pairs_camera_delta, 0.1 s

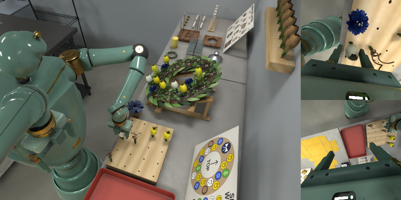R -266 148 594, 1 67 75, 35 -70 62, 110. L -150 181 1060, -3 65 76, 94 28 -20, 52. Base. Camera 971, -1 -67 -75

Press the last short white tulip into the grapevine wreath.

R: position x=+0 y=+0 z=+0 | L: position x=+0 y=-1 z=+0 grip=-5 | base forward=+0 left=+0 turn_left=+0.0
